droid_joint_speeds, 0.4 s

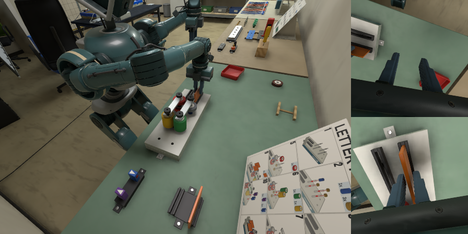R joints 107 0 -100 89 -73 81 -4, 388 85 96, 1 -1 -100, 100 0 1, 15. L joints 116 68 -74 128 -56 113 -107, 284 265 244, 1 0 -100, -9 100 0, 37. Torso joints 285. Base. Camera 587 -521 542, -34 63 -70, 90 44 -5

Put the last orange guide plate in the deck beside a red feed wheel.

[0.10, 0.02, 0.10, -0.03, 0.09, 0.12, -0.03, 0.80, 0.00, 0.00, 0.00, 0.00, 0.00, 0.00, 0.00, 0.66, 0.000, 0.000, 0.000, 0.000]
